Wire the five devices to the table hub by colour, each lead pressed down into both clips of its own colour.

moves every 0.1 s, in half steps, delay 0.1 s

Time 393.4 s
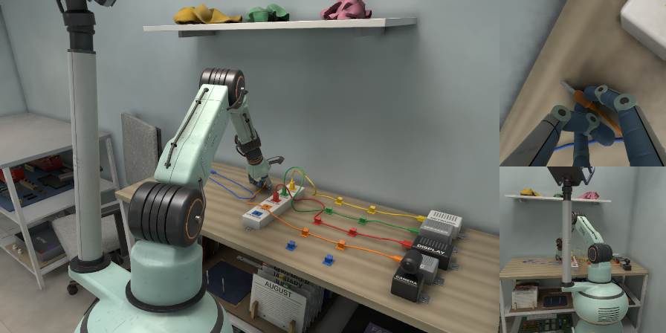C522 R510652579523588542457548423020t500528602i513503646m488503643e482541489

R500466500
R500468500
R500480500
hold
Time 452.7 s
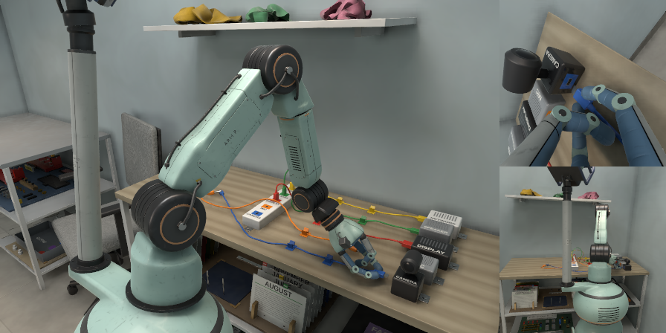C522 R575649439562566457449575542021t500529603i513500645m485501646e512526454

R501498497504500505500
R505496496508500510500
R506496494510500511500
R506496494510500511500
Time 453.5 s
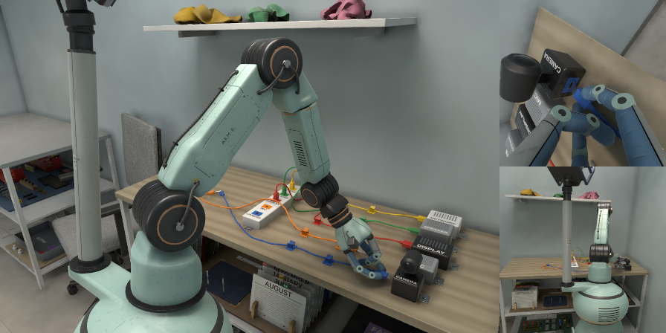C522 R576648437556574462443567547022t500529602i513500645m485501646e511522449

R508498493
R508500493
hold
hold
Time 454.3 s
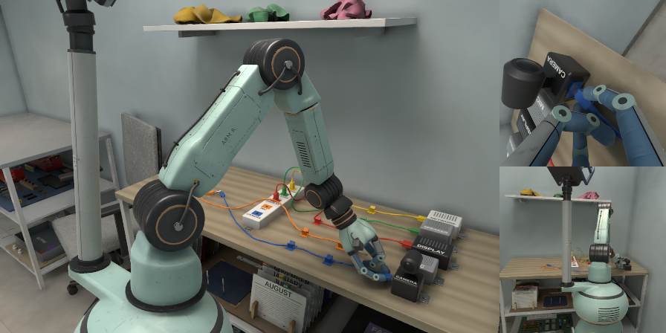C522 R578648436556574463443567547022t500529602i513501646m486502646e512522448

R505500496
R507500495494502502500
R508500497489502506500
R508500497492500507500
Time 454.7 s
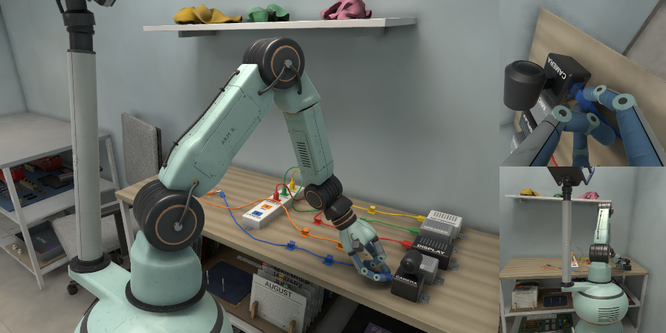C522 R579648435556574463444567548022t500529603i512502646m485503646e512522448

R507502495495500504500
R506500494500500500500
R506500494505500496500
R506502492505496496500
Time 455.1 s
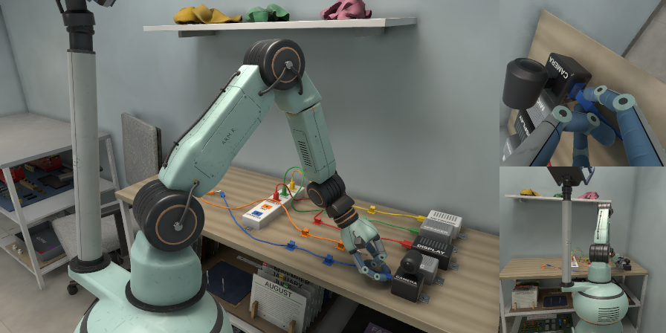C522 R579648435554574461441567546022t500529602i512502646m485504647e512522448

R506502492501490497500
R507502491499486498500
R507502491500486500500
hold
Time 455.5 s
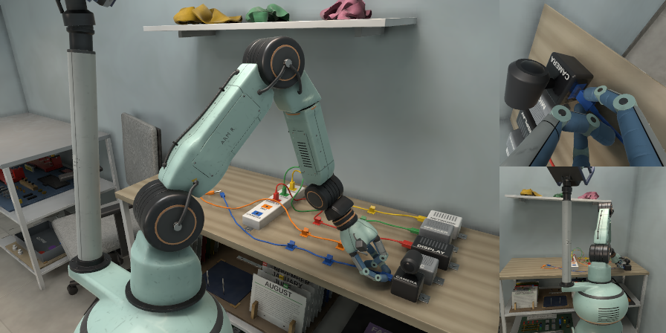C522 R579648435558574466440567543022t500529602i512503646m485504647e512521446

R508502493
R511502494499506498500
R511500496499512498500
R513502495499520498500
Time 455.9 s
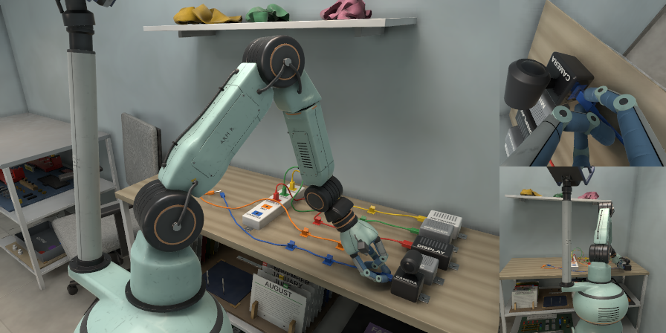C522 R579648434558574467439567542022t500529603i512504646m485505647e512521446

R513502495500526500500
R512502498500522500500
R511504496500516500500
R509504495497510499500
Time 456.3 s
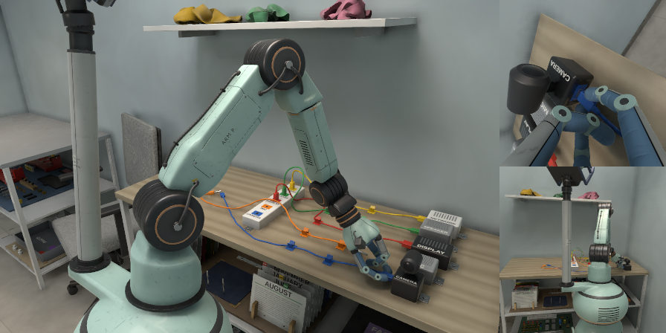C522 R580647435553574459446567551023t500529602i513504646m486506647e513523448

R508502493497504499500
R507502491500496500500
R507502491500490500500
R507504489499486498500
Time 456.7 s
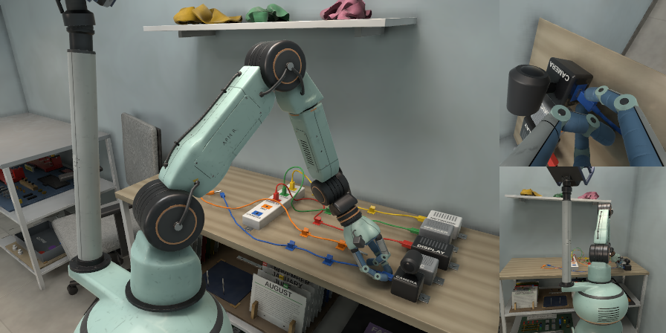C522 R580647435552574458447567552023t500529603i513504646m486506647e513523448

R507504489499488498500
R507502491500492500500
R508502493
hold
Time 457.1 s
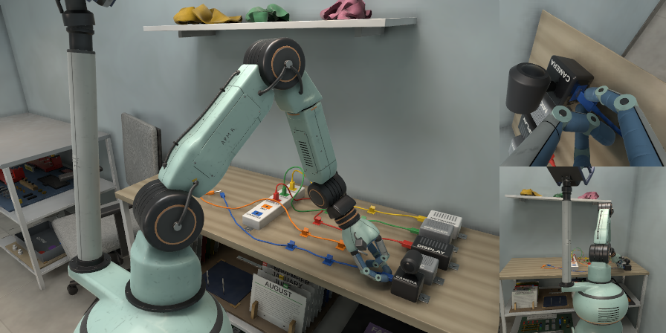C522 R580647435555574462442567547023t500529602i513504646m486506647e512522447

hold
R508504493497494499500
R507504491497486499500
R509502490499482498500
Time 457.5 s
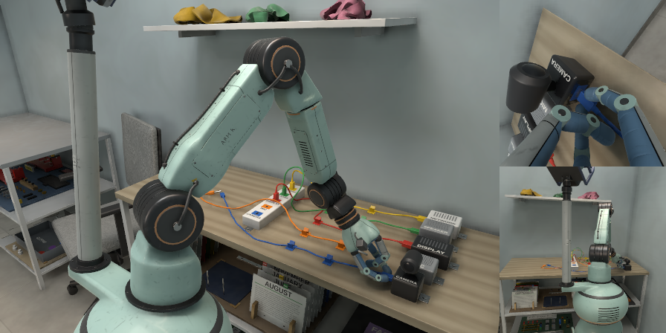C522 R580647435556574463441567546023t500529602i513504646m486506647e512522447

R509502490499482498500
R509504490500490500500
R511504494
R513502495499508498500
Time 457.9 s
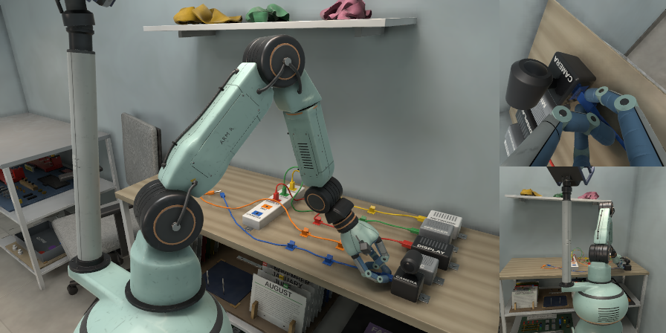C522 R580648434560574470436567539023t500529603i512505646m485506647e512521445

R513502495499516498500
R514502497499526498500
R515502499499532498500
R514504497499530498500
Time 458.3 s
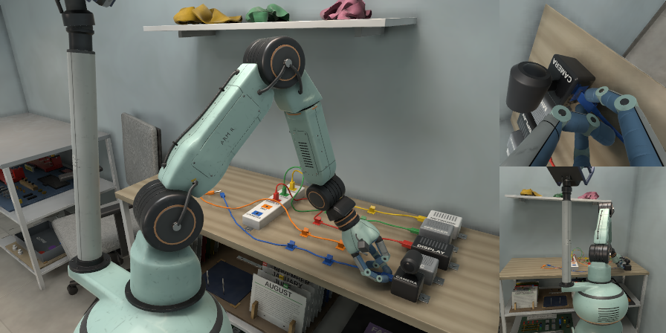C522 R580647434556574464441567546023t500529602i512505646m485506647e512522446

R511504496500522500500
R509502495500512500500
hold
R508502493497494499500
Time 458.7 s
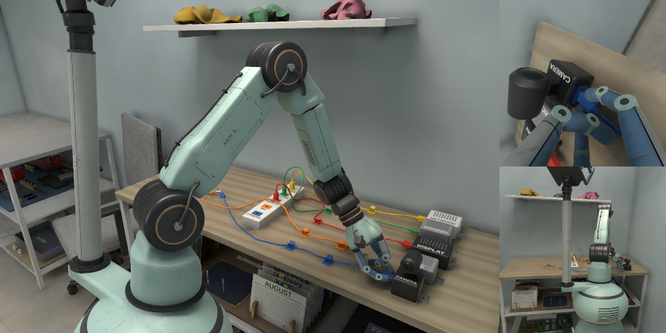C522 R581647435550574455449567555023t500529603i512504646m485506647e514524448

R506502492497486499500
R506502492500482500500
R506504492500484500500
R506502494500490500500
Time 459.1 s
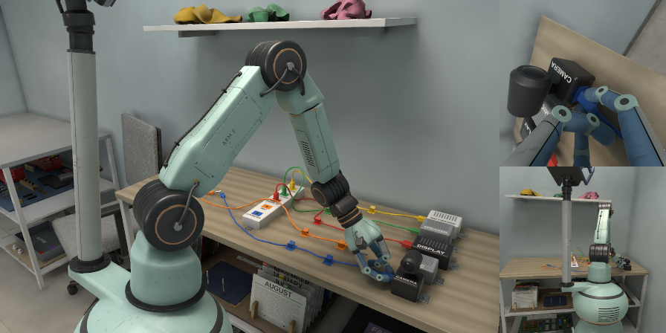C522 R581648434553574460445567550023t500529602i512504646m485506647e513523447

hold
hold
hold
R503502497
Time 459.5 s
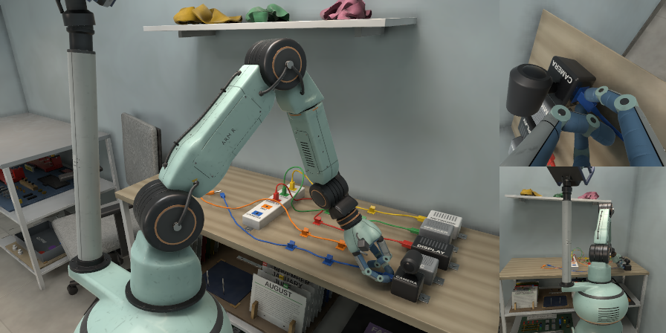C522 R581648434555574462442567547023t500529603i512504646m485506647e513522447

R502504499
R500504500
R499504503
hold
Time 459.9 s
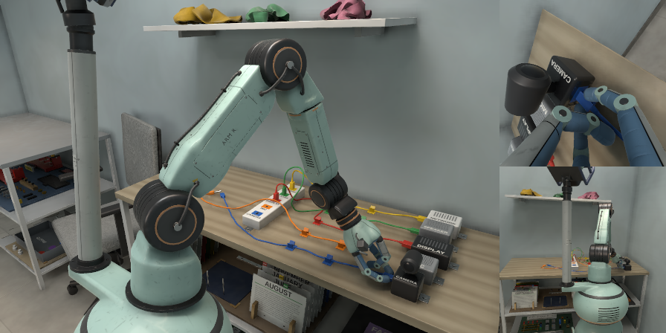C522 R580648434555574462443567547022t500529602i512503645m485504647e513522447

hold
hold
Ri511507499m492505500
Ri510506498m488507499
Ri510506498m489506498
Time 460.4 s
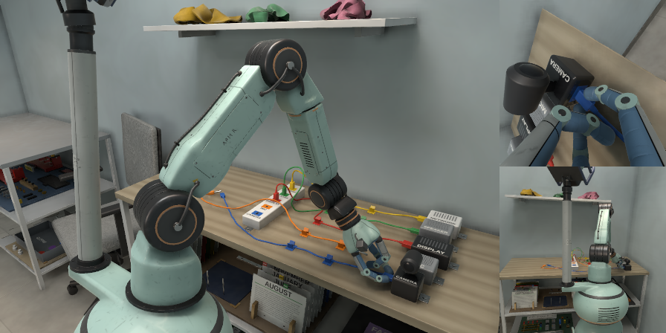C522 R580648434555574462443567547026t500529603i516504644m483504646e513523447

Ri506505501m495504501
Rt500500499i500503502m503502501
Ri497502503m506501502
Ri496500502
